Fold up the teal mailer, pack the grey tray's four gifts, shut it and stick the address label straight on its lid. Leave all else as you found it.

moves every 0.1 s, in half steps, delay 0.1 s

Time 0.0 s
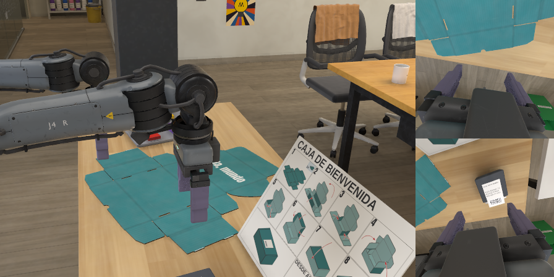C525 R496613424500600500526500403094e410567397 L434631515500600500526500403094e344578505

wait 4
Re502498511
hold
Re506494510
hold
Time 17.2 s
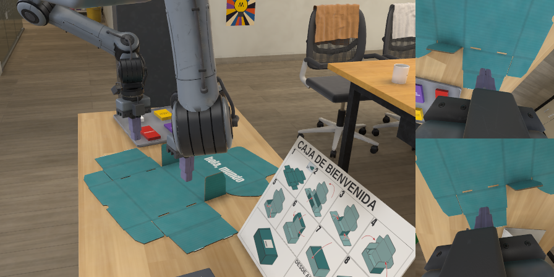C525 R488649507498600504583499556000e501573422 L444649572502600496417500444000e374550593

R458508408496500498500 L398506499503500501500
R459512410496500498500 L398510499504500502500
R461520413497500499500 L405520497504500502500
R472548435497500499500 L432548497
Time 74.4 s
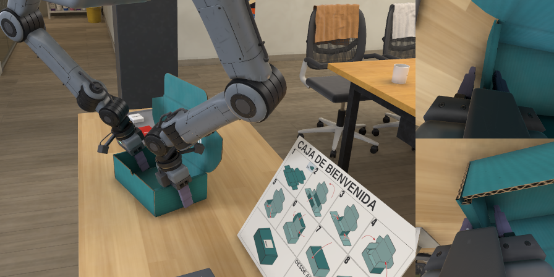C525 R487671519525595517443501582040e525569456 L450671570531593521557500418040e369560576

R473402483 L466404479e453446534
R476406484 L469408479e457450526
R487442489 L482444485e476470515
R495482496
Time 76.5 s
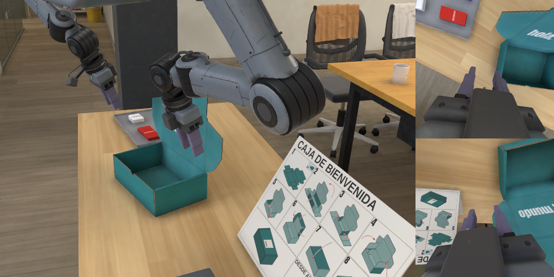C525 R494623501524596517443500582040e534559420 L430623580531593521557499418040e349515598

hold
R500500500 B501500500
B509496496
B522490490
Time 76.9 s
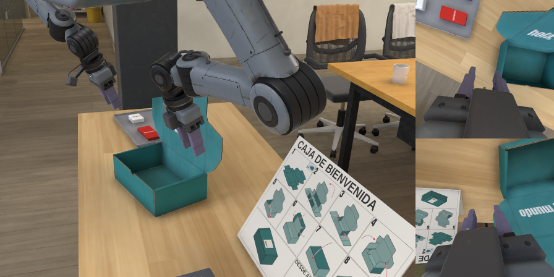C525 R495623501524596517443500582040e534559420 L430623581531593521557500418040e349515598

B532486486
B534485485
B526489489
B511495495
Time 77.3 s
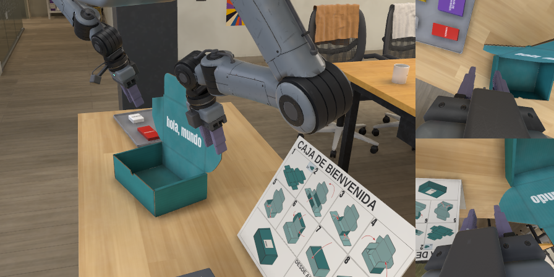C525 R510623504525595516446500584040e544559421 L449623586532593520553500415040e366515606

hold
hold
hold
hold
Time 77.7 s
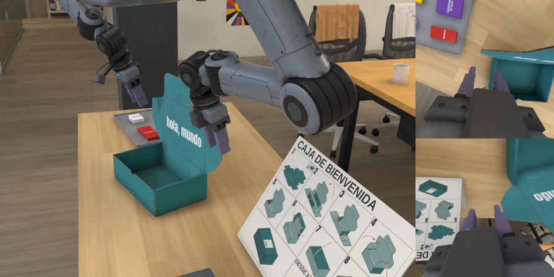C525 R510623503525596516447500585040e546559421 L450623586532593519553500415040e370515607

hold
hold
hold
hold
R500508500e500508500 L500508500e500508500
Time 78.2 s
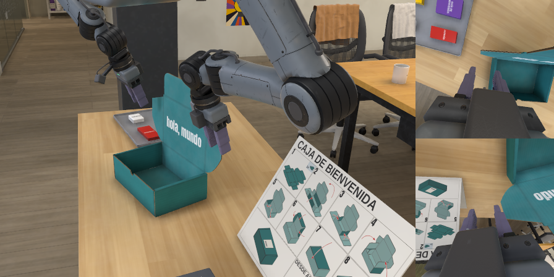C525 R511623504525596516447500585040e546559421 L450623586532593519553500415040e370515607

R500522500e500522500 L500522500e500522500
R500538500e501536502 L500538500e500536500
R500548500e505540504 L500548500e501546497
R500550500e505540504 L500550500e501548497
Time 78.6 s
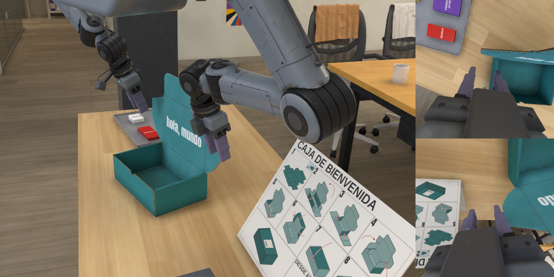C525 R511629504525595516447500585040e546564421 L450630586532593519553500415040e370520607

R500546500e502540503 L500546500e499544498
R500538500e500540500 L500540500e500540500
R500538500e499540498 L500538500e500538500
R499538498e499540498 L500538500e500538500
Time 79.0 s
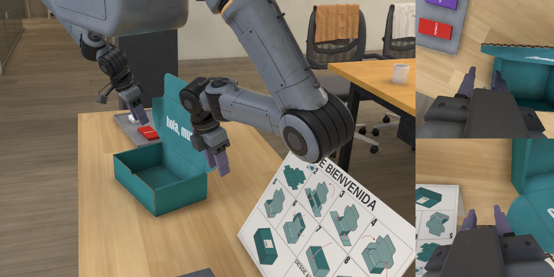C525 R511639504525596516447500585040e547572422 L450640586532593519553500415040e370530607

R500538500e499540498 L500538500e500538500
R500536500e499540498 L500536500e500536500
R500528500e494540494 L500528500e499530503
R500514500e493528492 L500514500e500516504
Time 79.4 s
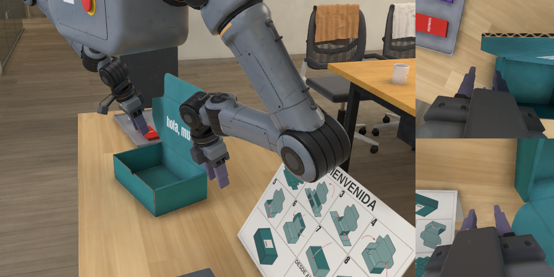C525 R511647504525595516447500585040e547581421 L450648586532593519553499415040e370539607

hold
L500500500
hold
hold
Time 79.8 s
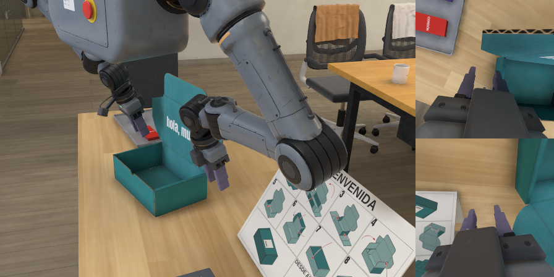C525 R511648504525596516447500585040e546585420 L450649586532593520553500415040e370541607

L461496512498476501540
L425492531496452500540
L430498562494444501540
L456508590494444501540
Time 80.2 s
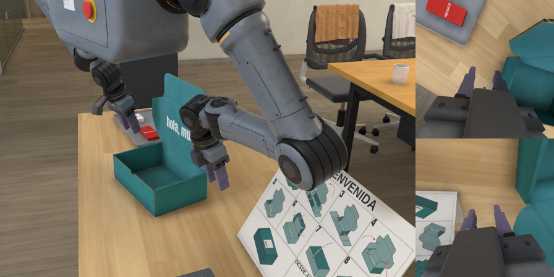C525 R510648503525596516447500585040e546585420 L440648590526593524571498430041e369535609

L484514608497446502540
L499520613495450503532
L513522614494454501500
L525522614497456502500
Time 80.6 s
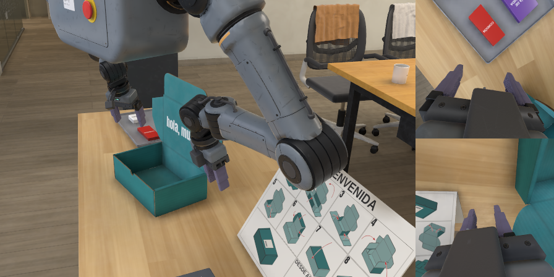C525 R510648503525595516447500585040e546585421 L436652615514595529593497463094e371530611

L534524610497456502500
L545524604497458502500
L555524598497458502500
L564524590497456502500
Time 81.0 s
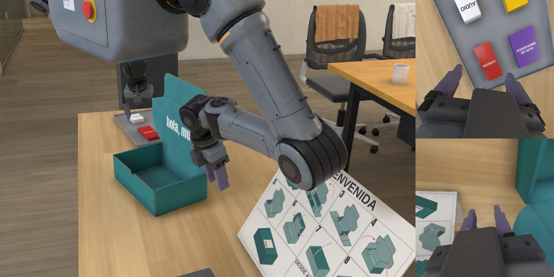C525 R510648504525595516447500585040e546585421 L445657639504596529600497496094e377545611

L576524578495454503500
L590522563495452503500
L603516535497450502500e638564503
L604512509497454502500e632548494
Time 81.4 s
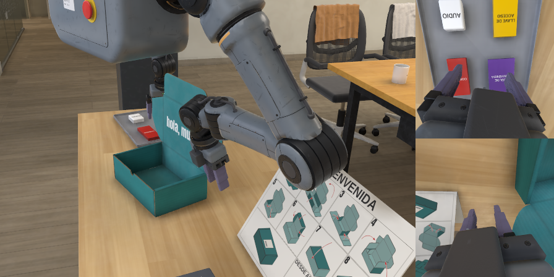C525 R511648504525595516447500585040e546585421 L463662655493597524595499533094e399566611

L564506498498472501500e583530490
L518502496
hold
hold
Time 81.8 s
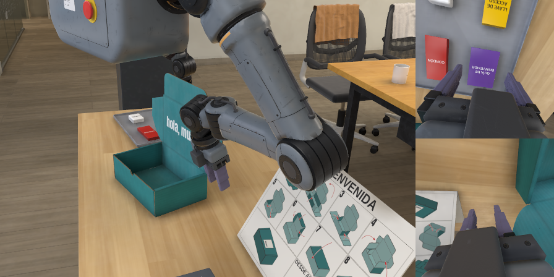C525 R510648503525596516447500585040e546585421 L474663655488597521587500548094e417573610

L501502502500500500500
hold
L498514501
L497538502500498500500e506520482
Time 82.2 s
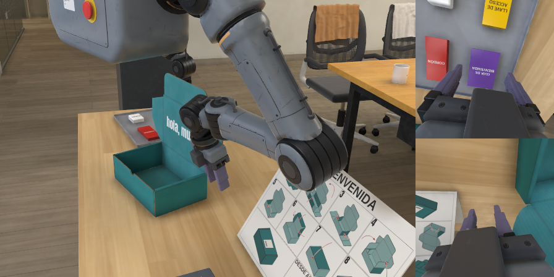C525 R511648504525596516447500585040e546585420 L474663655488597521587500549094e417573610

L497552502
L497550499
L500532500
L500514500
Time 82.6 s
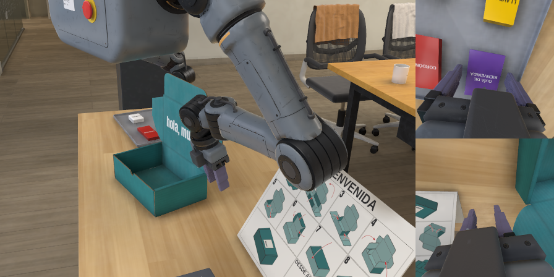C525 R511648503525596516447500585040e546585420 L474674656488597521587500549094e420577607

hold
hold
L500498500500500500476
hold
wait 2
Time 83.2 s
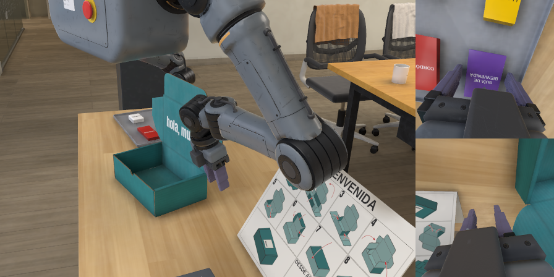C525 R511648504525596516447500585040e546585421 L474674655488597521587500549094e420577606

hold
hold
hold
hold
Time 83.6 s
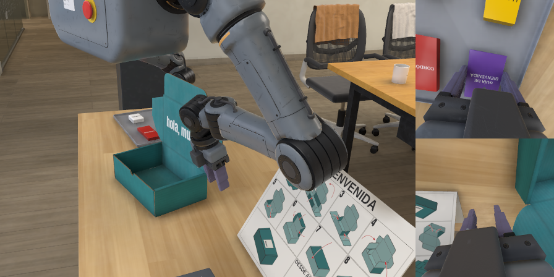C525 R511648504525596516447500585040e546585421 L474674656488597521587500549074e420577606

L500490500500500500496
L500470500
L499456503
L499452503
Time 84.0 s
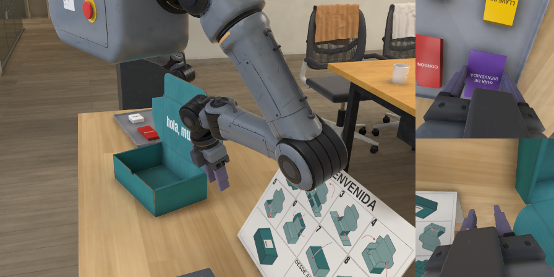C525 R511648503525596516447500585040e546585421 L474670655488597521587500549074e419577607

L500464500
L500484500
hold
hold
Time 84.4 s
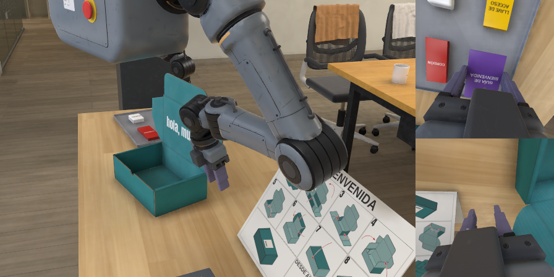C525 R511648503525596516447500585040e546585421 L473664656488597521587500549074e417575608

L450484502500510500500
L398468506500520500500
L371464504500524500500
L376466496500526500500
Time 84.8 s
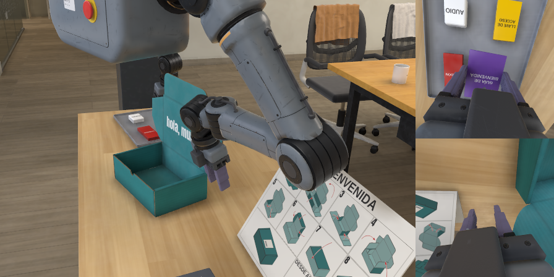C525 R510648504525596516447500585040e546585420 L459659656490597522591500541074e405572609

L386466483500528500500
L388466470500530500500
L400470455500532500500
L417472445498534501500
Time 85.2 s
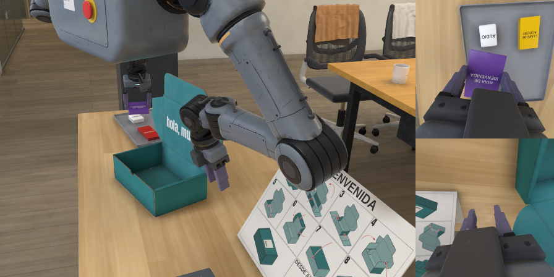C525 R510648503525596516447500585040e546585420 L433652651495597525598500519074e378553608

L437478424498538501500
L453482400499542498500
L470486382499542498500
L493490378500540500500
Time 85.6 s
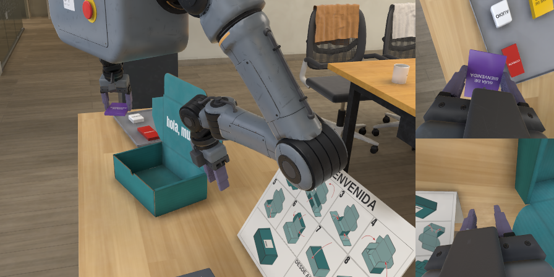C525 R510648504525596516447500585040e546585420 L421647632503597524599500489074e374519614

L516494376500536500500
L531498378500534500500
L543502382500532500500
L552504386498528501500
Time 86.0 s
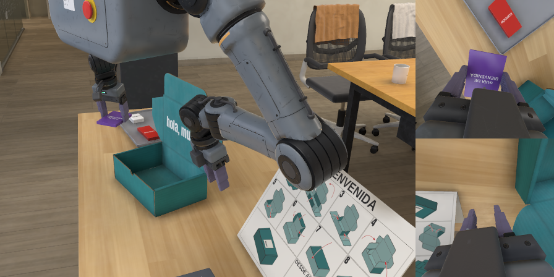C525 R510648504525596516447500585040e546585420 L425646604509597523592501462074e375517615

L561504388497528499500
L565504392499526498500
L569504395500524500500
L575504396500524500500
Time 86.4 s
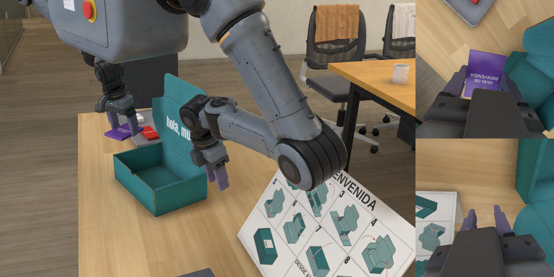C525 R510648504525596516447500585040e546585421 L439647580513597520583500444074e366539605

L566504413500522500500
L551502438499516498500
L540502454501512497500
L537502457502510499500
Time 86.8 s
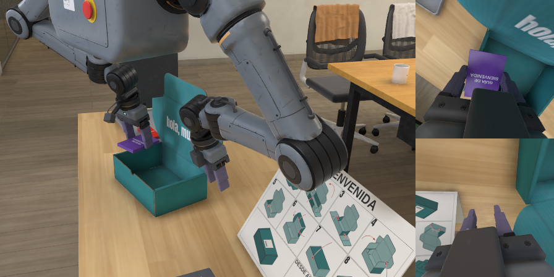C525 R510648503525596516447500585040e546585420 L452648562516597517574499432074e367561593

L538502456500510500500
L543502448500512500500
L547502443500512500500
L553502444500512500500e580552496
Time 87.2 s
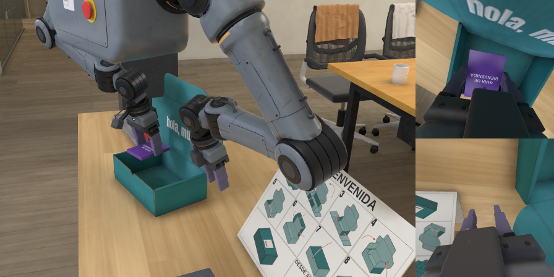C525 R510648503525596516447500585040e546585421 L462648552518597517568500426074e384570600

L563504427498516501500e577566469
L575502419500518500500e580572454
L556500445500512500500e550548463
hold
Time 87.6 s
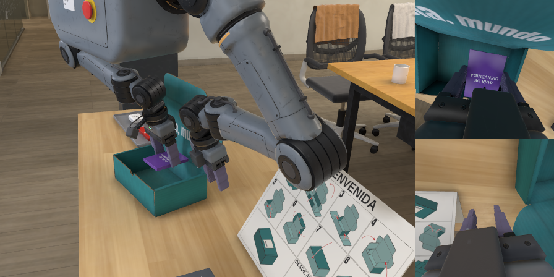C525 R511649503525595516447500585040e546585421 L477649537520597514559500419074e402584595

L497500502
hold
L502504499
L500542500
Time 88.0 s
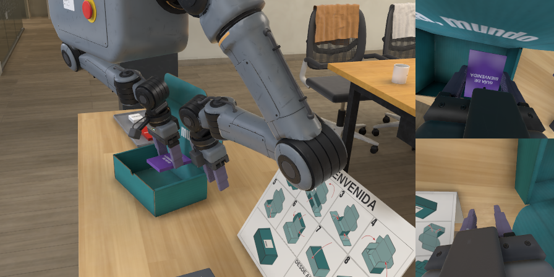C525 R510648504525596516447500585040e546585421 L477649536520597514558500419074e404586593

L497582502
L497598502
L498592501
L498568501
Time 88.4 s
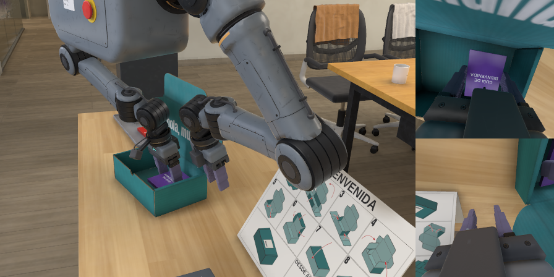C525 R510648503525596516447500585040e546585421 L477666537519597514558500419074e403588589

L500540500
L500518500
L500506500500500500505
hold
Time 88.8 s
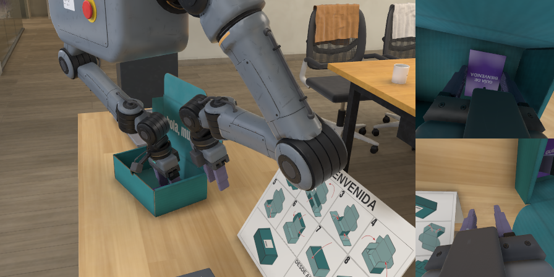C525 R510648504525596516447500585040e546585421 L477674537519597514558500419074e403590586

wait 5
L500500500
hold
hold
hold
L500500500500500500512
hold
hold
hold
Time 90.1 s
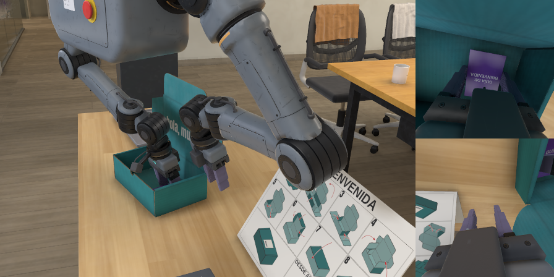C525 R511648504525596516447500585040e546585420 L477674536520597514558500418073e403590586

hold
hold
L500486500
L500446500
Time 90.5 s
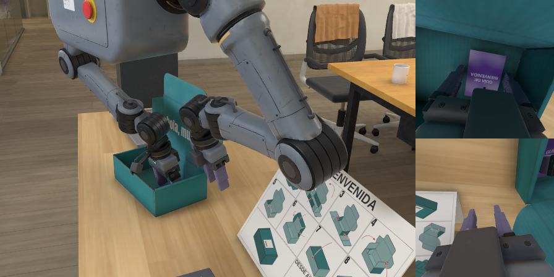C525 R510648504525596516447500585040e546585421 L477674536519597514558500418085e403590586

L498410501
L498394501
L487402510500496500490
L449436536500484500500
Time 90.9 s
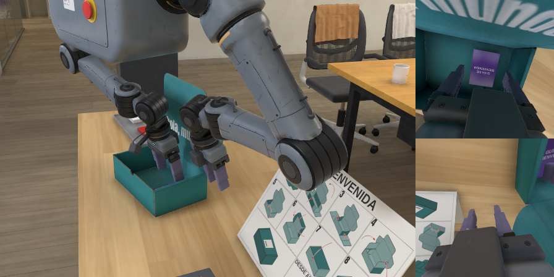C525 R510648504525596516447500585040e546585421 L477657537520597514558500419085e403587592

L415470564500472500500
L404484582501468502500
L417488579501472502500
L445492557500480500500
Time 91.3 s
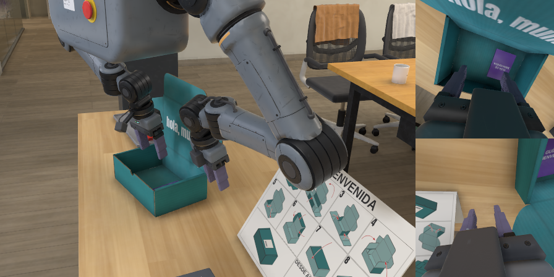C525 R510648504525595516447500585040e546585421 L461647549517597517571500430075e396571606

L471496537500488500500e441468491
L480498529500490500500e435480474
L481498530500492500500e430482465
L478498532500492500500e433480463
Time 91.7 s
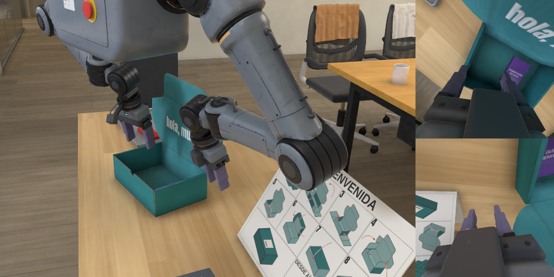C525 R511648503525596516447500585040e546585421 L452646559515597519579500439075e381562605

L479498534500490500500e439478465
L482498536500490500500e447474471
L481500542500490500500e461470482
L478498549500488500500e475470494
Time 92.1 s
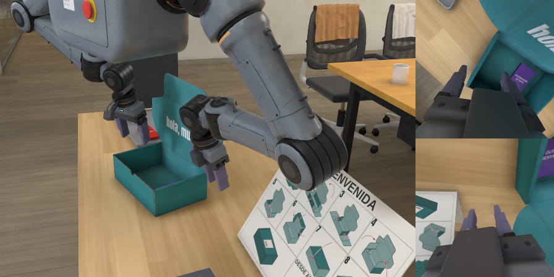C525 R510648503525596516447500585040e546585421 L447645565514597520583500445075e368557597

L475498548501488502500
L477498542501488502500
L474500561500484500500
L465502592500478500500
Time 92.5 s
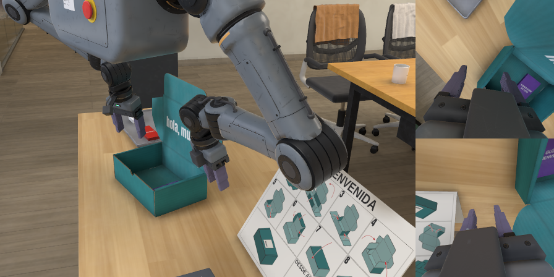C525 R510648503525596516447500585040e546585421 L442645576511597521588500452075e364550598

L462504614500474500500
L467506619500472500500
L474508619500470500500
L481508619500472500500
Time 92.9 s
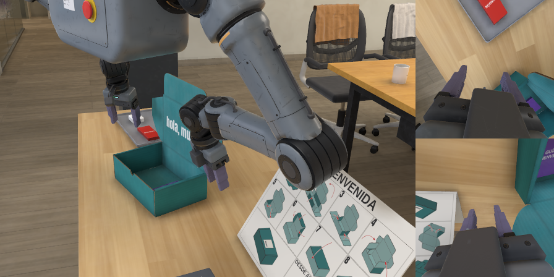C525 R510648504525595516447500585040e546585421 L434646599507597523595500470075e368534608

L488510622500472500500
L495512622500472500500
L501514621500472500500
L507518620501472502500
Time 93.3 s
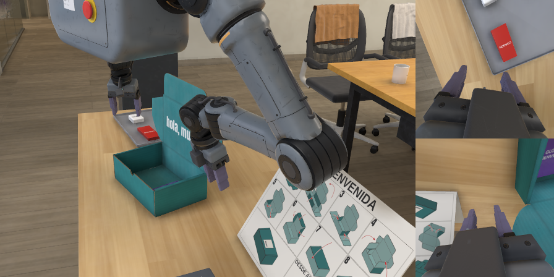C525 R510648504525595516447500585040e546585421 L431648626502597524600500491075e370532610

L516520619501472502500
L526522615500472500500
L534522613502472499500
L542524611503472501500
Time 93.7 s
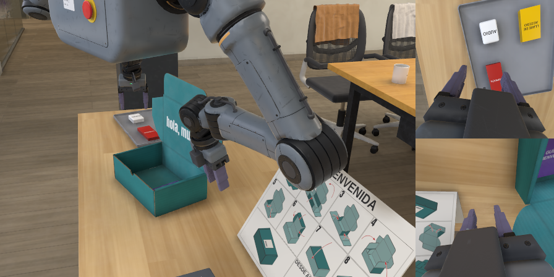C525 R510648503525596516447500585040e546585421 L434652653497597523599500514075e375553606

L551528607501472502500
L562530602501472502500
L565528592503474501500
L564524578503476501500
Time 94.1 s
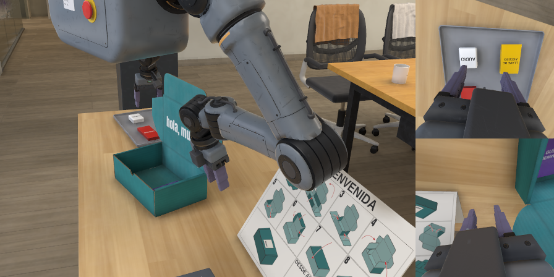C525 R510648504525595516447500585040e546585421 L445658676492597521594500535075e400567611

L558522565504480502500e630498514
L539514542502488503500e589498504
Le532500499
hold
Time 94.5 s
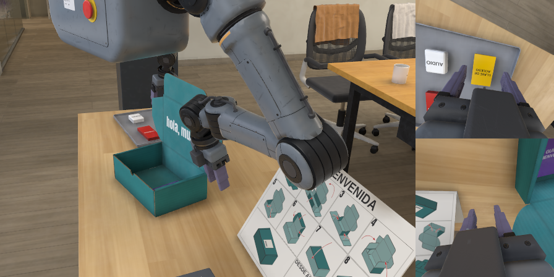C525 R511648504525595516447500585040e546585421 L458663690489597520587500548075e427567614

L495500503503500501500
L501502502
L496520498
L490546495500498500500
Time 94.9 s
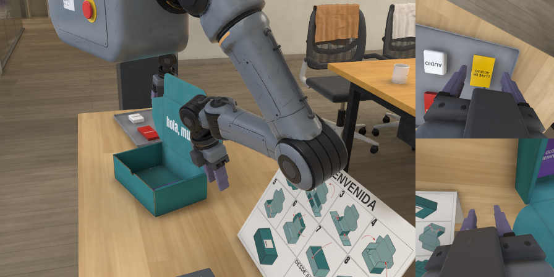C525 R511648504525595516447500585040e546585421 L457663690488597521587500549075e427568614

L494554494
L502544499
L501526502
hold
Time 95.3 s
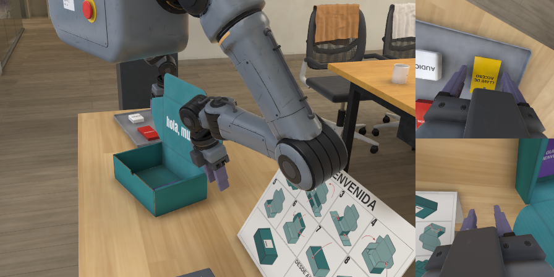C525 R511648503525596516447500585040e546585421 L456673689488597521587500550075e435568613

hold
L500500500500500500476
hold
hold
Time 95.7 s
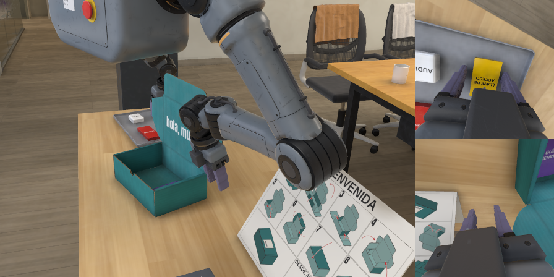C525 R510648504525596516447500585040e546585421 L456675689488597521587500550075e437567613

hold
hold
hold
L500498500
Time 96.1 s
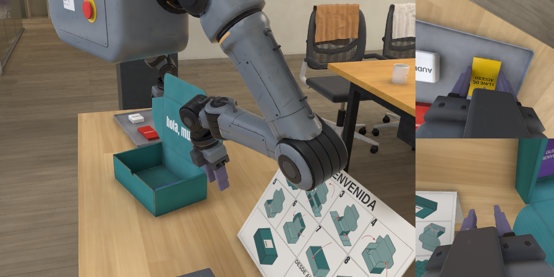C525 R511648504525596516447500585040e546585421 L456675689488597521587500550054e437567613

L500484500500500500496
L500464500
L496454500
L497454499
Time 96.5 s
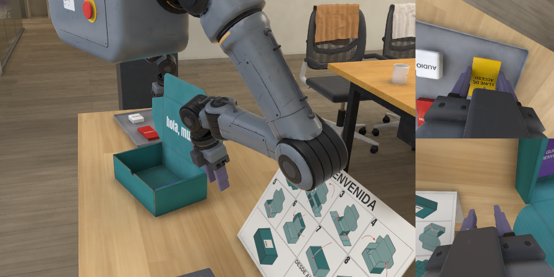C525 R511648503525596516447500585040e546585421 L456669689488597521587500549054e431568613

L500470500500500500500
hold
L500498500
hold
